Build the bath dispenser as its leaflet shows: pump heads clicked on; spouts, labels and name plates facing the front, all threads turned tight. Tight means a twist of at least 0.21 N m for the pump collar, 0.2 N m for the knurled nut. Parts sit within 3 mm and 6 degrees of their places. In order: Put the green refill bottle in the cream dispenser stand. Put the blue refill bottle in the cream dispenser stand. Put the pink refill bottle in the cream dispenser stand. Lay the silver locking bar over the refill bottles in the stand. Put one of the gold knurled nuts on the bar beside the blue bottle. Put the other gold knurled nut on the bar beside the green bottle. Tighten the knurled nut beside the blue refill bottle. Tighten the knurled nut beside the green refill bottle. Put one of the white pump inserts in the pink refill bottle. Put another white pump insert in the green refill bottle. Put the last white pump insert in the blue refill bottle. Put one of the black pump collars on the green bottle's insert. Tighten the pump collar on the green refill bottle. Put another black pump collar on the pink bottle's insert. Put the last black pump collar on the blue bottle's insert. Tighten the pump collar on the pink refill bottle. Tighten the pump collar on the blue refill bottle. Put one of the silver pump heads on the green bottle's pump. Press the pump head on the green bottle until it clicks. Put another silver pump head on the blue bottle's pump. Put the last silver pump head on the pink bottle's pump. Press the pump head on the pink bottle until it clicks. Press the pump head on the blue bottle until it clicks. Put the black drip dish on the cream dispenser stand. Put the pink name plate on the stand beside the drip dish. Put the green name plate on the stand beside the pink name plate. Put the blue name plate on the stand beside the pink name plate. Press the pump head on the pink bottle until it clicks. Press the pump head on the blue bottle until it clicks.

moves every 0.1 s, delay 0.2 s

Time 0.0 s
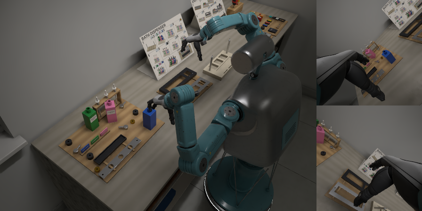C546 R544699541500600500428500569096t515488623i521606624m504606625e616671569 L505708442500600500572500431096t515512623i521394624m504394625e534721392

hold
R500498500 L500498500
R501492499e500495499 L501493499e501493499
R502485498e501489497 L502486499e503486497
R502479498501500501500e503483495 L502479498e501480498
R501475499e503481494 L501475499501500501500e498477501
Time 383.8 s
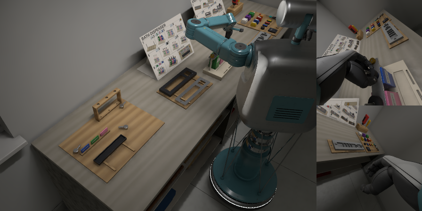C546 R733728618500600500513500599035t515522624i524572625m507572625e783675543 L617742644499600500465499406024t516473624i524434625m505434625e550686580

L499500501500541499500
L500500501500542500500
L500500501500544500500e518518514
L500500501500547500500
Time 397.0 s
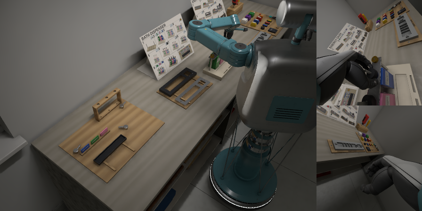C546 R733728618500600500513500599035t515522624i524572625m507572625e783675543 L617743644500600500508500400035t516479624i523428625m506429625e553689583

L501500500500444501500
L500501499499454501500e540501516
L500501499499475501500
L500500500
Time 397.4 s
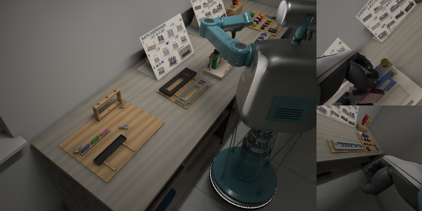C546 R733728618500600500513500599035t515522624i524572625m507572625e783675543 L617743644500600500577500437035t516478624i523428625m506429625e571691592

hold
hold
L500500500500501500500t499496500i500504500m500505500
L500500500500502499500e497493499
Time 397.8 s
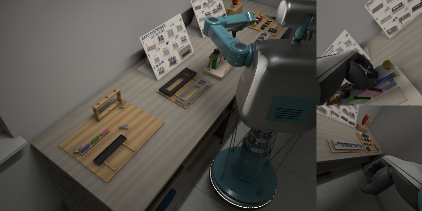C546 R733728618500600500513500599035t515522624i524572625m507572625e783675543 L617743644499600500585500448035t516478624i523428625m506429625e576690594

L500500500500503499500i500504500m500505500e497491499
L500500500500506500500t500502500i500504500m500500499e496492499
L500500500500523500500i500504500
L500500500500542500500t499500500i500499500m500501499
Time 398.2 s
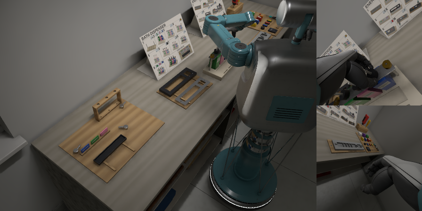C546 R733728618500600500513500599035t515522624i524572625m507572625e783675543 L617743644500600500583500445029t515476624i523432625m506432626e576688594

L499500499500551500500t501489498i500504499m500506499
L499500499500552500500t502478495i499509498m500511497
L500500499499553500500t503472491i498513496m499514495
L500500500499552499500t502474491i498513496
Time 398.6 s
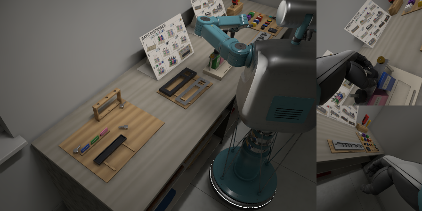C546 R733728618500600500513500599035t515522624i524572625m507572625e783675543 L617743644500600500538500407027t516475624i524433625m506433625e564686589

L500500500500549499500t501473491i498514495m499515494e474498480
L499500500500546499500t501474491
L499500500500543500500
L500500500500541499500i498514496
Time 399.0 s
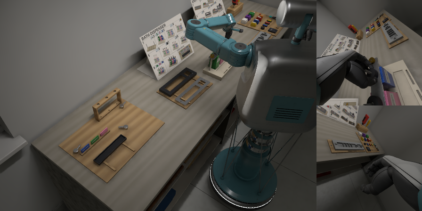C546 R733728618500600500513500599035t515522624i524572625m507572625e783675543 L617744644499600500465500406024t516473624i524433625m505434625e550686580

L500500500500541499500
L500500501500542500500
L500500501500542500500e517519513
L500500500500545500500
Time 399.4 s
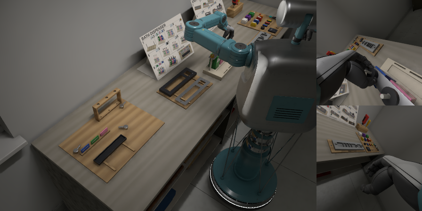C546 R733728618500600500513500599035t515522624i524572625m507572625e783675543 L617744644500600500418500443024t515473624i524434625m505434625e548688579

L500500500500549500500
L501500500500552500500
L501500501500553500500
L501500500500542500500
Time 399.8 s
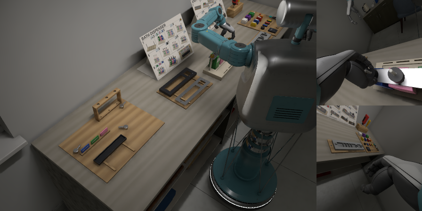C546 R733728618500600500513500599035t515522624i524572625m507572625e783675543 L617744645500600500400500507024t515473624i524434625m505435625e558694586

L500499499501521501500
hold
L499500500500501501500
hold
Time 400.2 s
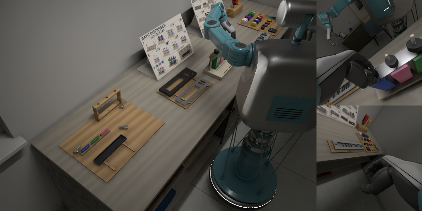C546 R733728618500600500513500599035t515522624i524572625m507572625e783675543 L617744644501600500415501552024t515473624i524434625m505435625e577694594

hold
hold
L500500500500499500500t500486496i499507498m500507497
L500500500500496500500t500501500i500501500m500501500
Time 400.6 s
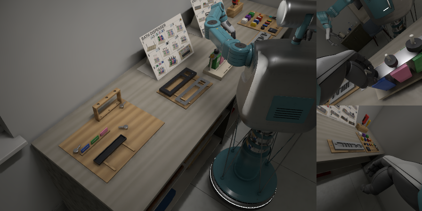C546 R733728618500600500513500599035t515522624i524572625m507572625e783675543 L617744645500600500415500553024t515473624i524434625m505435625e578694594

L500500500500484500500i500499500m500499500
L499500500500471500500t500501500i500498500m500498500e460500484
L499500499500458500500t501501500i500497500m500498500
L499500499500450500500t501502500i500497500m500497500
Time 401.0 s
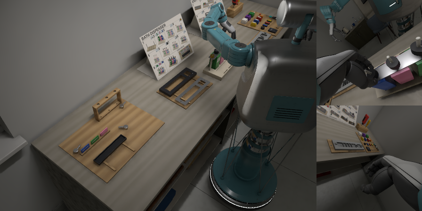C546 R733728618500600500513500599035t515522624i524572625m507572625e783675543 L617744645500600500408500538028t515476624i524433625m505433625e574695593

L500500499501449500500t501503500i500497500m500497500
L500499500501452500500i500498500
L500499500500456499500t500501500m500499500
L501500500500458499500e486487489
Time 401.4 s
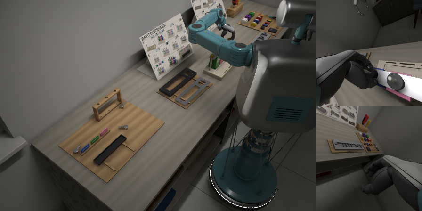C546 R733728618500600500513500599035t515522624i524572625m507572625e783675543 L617744644499600500405499470033t516478624i524429625m505430625e554694583

L501500499500458499500m501499500
L501499499500457499500e499498499
L500500500500456500500
L500500501501454500500
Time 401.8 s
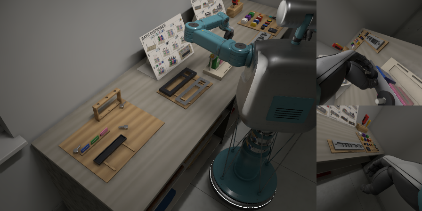C546 R733728618500600500513500599035t515522624i524572625m507572625e783675543 L617744644499600499440499420035t516479624i524429625m506429625e547689578

L501500501501449500500
L501499501500445500500e531501523
L501499501500444500500
L500499501500444501500
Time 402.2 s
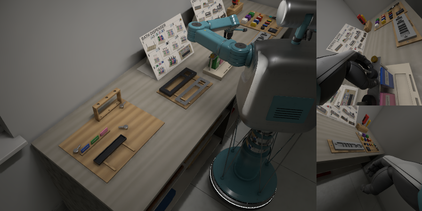C546 R733728618500600500513500599035t515522624i524572625m507572625e783675543 L617744644500600499506499400035t516479624i524429625m506428625e552691582

L500501500500444501500e547502522
L501501500500452501500e542494517
L501499500500473501500
hold
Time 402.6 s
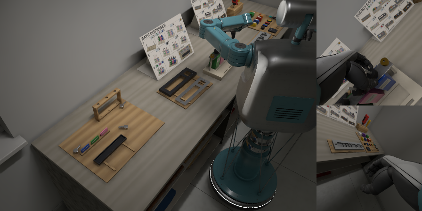C546 R733728618500600500513500599035t515522624i524572625m507572625e783675543 L617744644501600500576500436035t516479624i524429625m506428625e570692592

hold
hold
L501501500500501500500t499496500i500504500m500504500e499496500
L500501500500502500500i500505500m500505500e498493500
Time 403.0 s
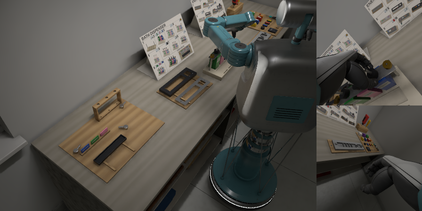C546 R733728618500600500513500599035t515522624i524572625m507572625e783675543 L617744644500600500585500448035t516479624i524429625m506428625e576690594

L499500500500503500500t500496500i500505500m500505500e498493500
L500500500500506500500t500496500i500505500m500505500e495493498
L500500500500523500500t500495499i499502499m500502499
L500500500499542500500t501484496i499507498m500506497
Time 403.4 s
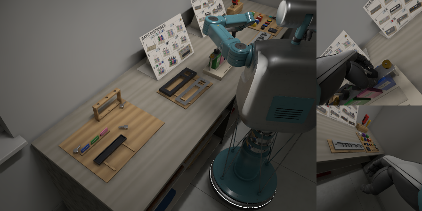C546 R733728618500600500513500599035t515522624i524572625m507572625e783675543 L617744644500600500583500444029t515476624i524433626m506432625e576688594

L499500499499551499500t502474492i498512496m499511495
L499500500500552499500t502473491i498514496m499512495
L500500500500553499500t502473490i498515495m500513495
L500499500500552500500t502473491
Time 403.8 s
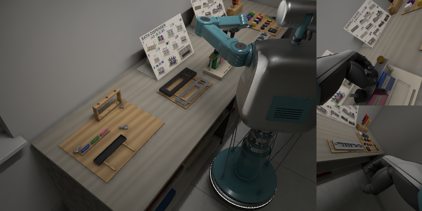C546 R733728618500600500513500599035t515522624i524572625m507572625e783675543 L617744644500600499537499407025t516473624i524433625m506433625e564687589

L499499500500549499500t501474491e475498481
L499500500500546499500
L499499500500543499500
L500499501500541499500
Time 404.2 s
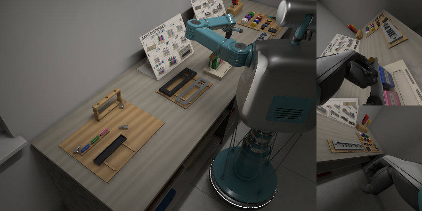C546 R733728618500600500513500599035t515522624i524572625m507572625e783675543 L617744644500600499465499406025t516473624i524434625m507433625e550687580

L500499501500541500500
L500499500501542500500
L500500500500500500500
Lt495474490m500510496
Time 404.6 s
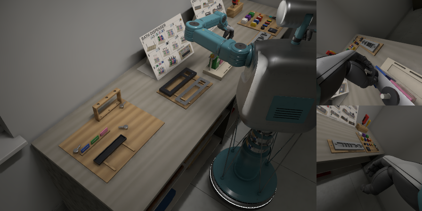C546 R733728618500600500513500599035t515522624i524572625m507572625e783675543 L617744645499600499418499443024t519473624i524433625m506435624e548688579

hold
hold
hold
hold
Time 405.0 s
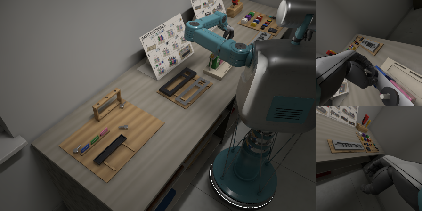C546 R733728618500600500513500599035t515522624i524572625m507572625e783675543 L617744644500600499423499436024t517473624i524433625m507434625e548688579

L500499499500501500500
L500499499501506500500t499469487i498518494m499514494
L501498499501512500500t499467487i498519494m499515494
L501498499500515500500i497519494
L501498499500516499500
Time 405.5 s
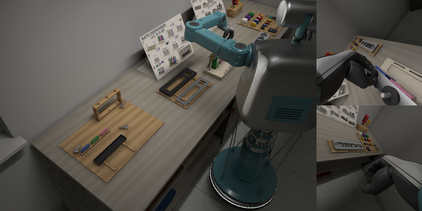C546 R733728618500600500513500599035t515522624i524572625m507572625e783675543 L617744644500600500419500441024t517472624i525433625m506434625e548688579

L501498499500516500500
L501498499500515500500t496470488i497518494m501514494
L501498499500512500500t494472489m501513495
L501498498500509500500t493473490i498518495m501512495
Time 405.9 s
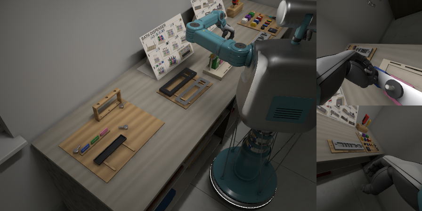C546 R733728618500600500513500599035t515522624i524572625m507572625e783675543 L617744645500600500409500459023t520472624i524433625m505435625e550690580

L501498498500507500500t492473490i498517495m501511495
L501498498499506500500t491474490
L500499499500498500500
hold
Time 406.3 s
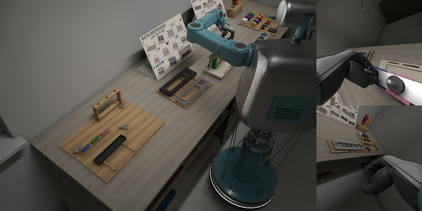C546 R733728619500600500513500599035t515522624i524572625m507572625e783675543 L617744645500600501405501470023t520472624i524432626m505436625e552692582

Lt490474490m501510496
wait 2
Lt495487496i499509498m500506498
Lt501500500i500501500m500501500
Lt501501500i500499500m500499500
Lt500501500i500498500m500498500
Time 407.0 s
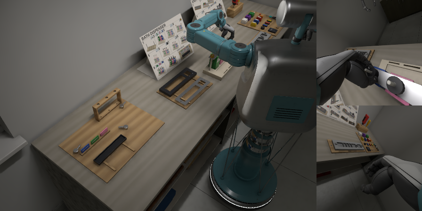C546 R733728618500600500513500599035t515522624i524572625m507572625e783675543 L616744645500600501406501466024t518472624i524432626m506435625e551692581

Lt500501500i500498500m500498500
Lt500502500i500498500m500497500
Lt498504500i500497500m501495500
Lt497503500i500499499m501495499
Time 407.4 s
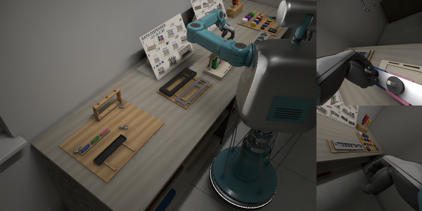C546 R733728618500600500513500599035t515522624i524572625m507572625e783675543 L617744645500600501406501467029t519475624i524430626m505432626e551691581

Lt497502500m501497499
Lt497501500
Lt498500500m500501500
hold
L500494500
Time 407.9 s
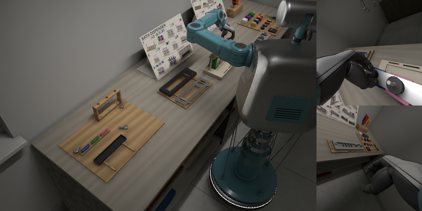C546 R733728618500600500513500599035t515522624i524572625m507572625e783675543 L617744644500600501405501467035t516478624i524428625m506428625e551692581

L500483500
L499473502500498500500
L498467506500494500500
L496471512499489500500
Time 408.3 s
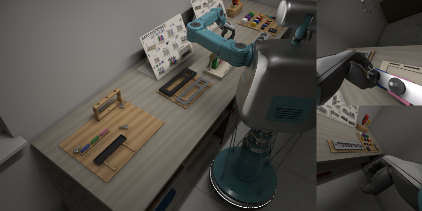C546 R733728618500600500513500599035t515522624i524572625m507572625e783675543 L617739645500600501406501467034t515478624i524428625m506429625e551690581

L493480521499485500500
L490490526500484501500
L490496526500485501500e508492505
L492498520500489500500
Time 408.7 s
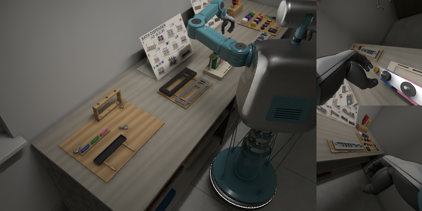C546 R733728618500600500513500599035t515522624i524572625m507572625e783675543 L614728651500600500413500451034t515478624i524428625m506429625e552686582

hold
hold
L500500500
hold
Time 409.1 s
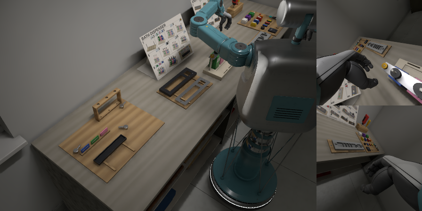C546 R733728618500600500513500599035t515522624i524572625m507572625e783675543 L612728658500600500420500441034t515478624i524428625m506429625e555683584

B498502504
B490508515
B479515531
B468522546
B460527557
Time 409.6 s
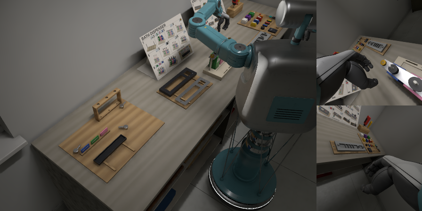C546 R727728619500600500510500600035t515522624i524572625m507572625e780675544 L605728654499600499421499438034t515478624i524428625m506429625e552684581

B455531564
B453532568
B454531567
B458528561
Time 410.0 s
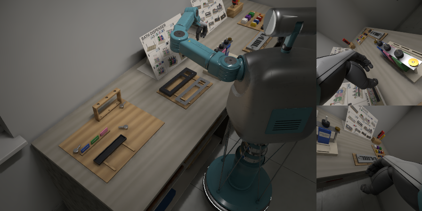C546 R690728612500600500492500600035t515522624i524572625m507572625e758675548 L563728625500600500434500425034t515478624i524428625m506429625e527683547

B465524552
B473518540
B484511525
B494505511
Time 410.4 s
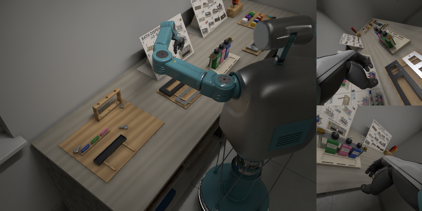C546 R655727600500600500474500597035t515522624i524572625m507572625e732675549 L528728590500600500448500414034t515478624i524428625m506429625e505684504

B497508510
B494519523
L497500498500499500500 B488532540
B483542553
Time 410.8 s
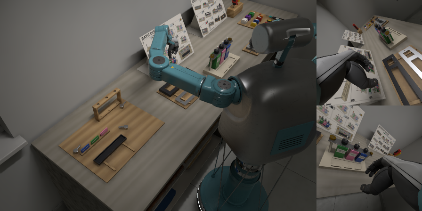C546 R646728597500600500469500595035t515522624i524572625m507572625e724675549 L520728581500600499452499412034t515478624i524428625m506429625e500684491

B479549562
B477553567
B477553567
B479550563
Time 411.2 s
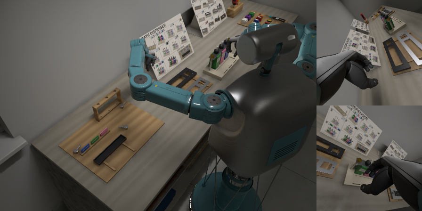C546 R606728584500600500454500589035t515522624i524572625m507572625e695675551 L484728547500600500469499405034t515478624i524428625m506429625e482683459

B482543556
B486534544
B490522529
B496510513
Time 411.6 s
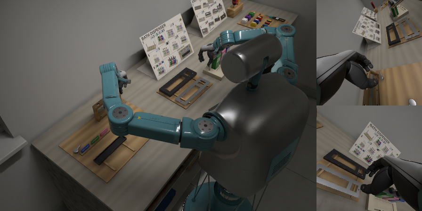C546 R565728561500600500438500579035t515522624i524572625m507572625e657675546 L452728502500600500487500401034t515478624i524428625m506429625e466683414

hold
hold
hold
hold
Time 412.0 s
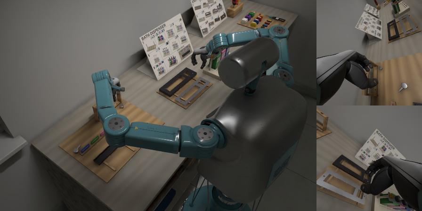C546 R558728557500600500435500576035t515522624i524572625m507572625e647675543 L448728493500600500491500400034t515478624i524428625m506429625e464684401

hold
hold
L503511497500503500500t500499500i500501500
L506524493500506500500t500496500m500501500
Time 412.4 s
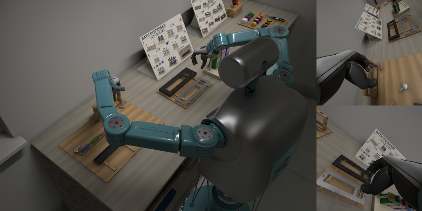C546 R558728557500600500435500576035t515522624i524572625m507572625e648675543 L447728493500600500491500400034t515478624i524428625m506429625e464683402

L509537490500509500500t500499500
L511544489500512500500t500495499i499502500m500502500
L512548488500513500500t500502500i500500501m500500501
L512548488500513500500e502521494
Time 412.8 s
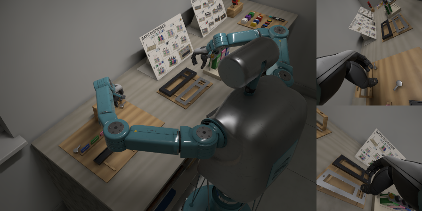C546 R558728557500600500435500576035t515522624i524572625m507572625e648675543 L450739490500600500480499402031t515476624i524429625m506430625e464688400

L511549488500513500500i500499500m500499500e502520498
L509547490500512500500e503521501
L506541494500509500500e504520504
L503531497500506500500e504515506
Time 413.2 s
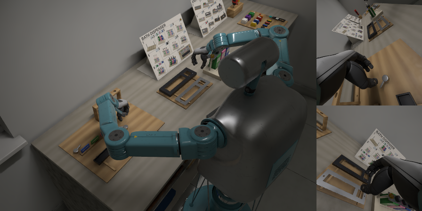C546 R558728557500600500435500576035t515522624i524572625m507572625e647675543 L455760485500600500462500408033t515477624i524429626m506429625e464697397

L501517498
hold
hold
hold
